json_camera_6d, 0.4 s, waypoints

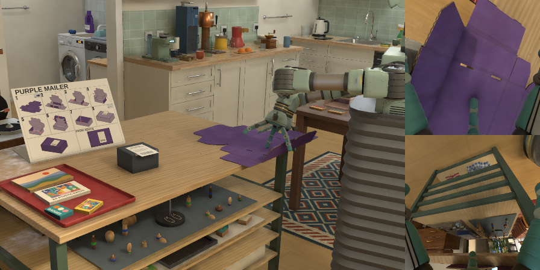R 358 41 2510, -42 90 5, 3 7 -100, 142, tips 0 -108 127, 95 55 129, -95 55 129. L 269 41 2077, -36 93 1, -89 -34 -30, 142, tips 0 112 126, 97 -56 127, -58 -30 146. Base. Camera 1587, 3 -95 -30
{"right": {"position": [0.358, 0.041, 2.510], "rotation": [0.906, 0.421, 0.054, 0.027, 0.072, -0.997], "gripper": 0.142, "thumb": [0.000, -0.108, 0.127], "index": [0.095, 0.055, 0.129], "middle": [-0.095, 0.055, 0.129]}, "left": {"position": [0.269, 0.041, 2.077], "rotation": [0.278, 0.113, -0.954, -0.891, -0.339, -0.300], "gripper": 0.142, "thumb": [0.000, 0.112, 0.126], "index": [0.097, -0.056, 0.127], "middle": [-0.058, -0.030, 0.146]}, "base": [0.000, 0.000, 0.000]}

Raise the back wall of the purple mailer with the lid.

{"right": {"position": [0.316, 0.034, 2.469], "rotation": [0.909, 0.406, 0.092, 0.069, 0.071, -0.995], "gripper": 0.142, "thumb": [0.000, -0.109, 0.127], "index": [0.095, 0.055, 0.129], "middle": [-0.095, 0.055, 0.129]}, "left": {"position": [0.264, 0.059, 2.077], "rotation": [0.288, 0.064, -0.955, -0.888, -0.355, -0.292], "gripper": 0.142, "thumb": [0.000, 0.112, 0.126], "index": [0.098, -0.056, 0.127], "middle": [-0.058, -0.047, 0.145]}, "base": [0.000, 0.000, 0.000]}
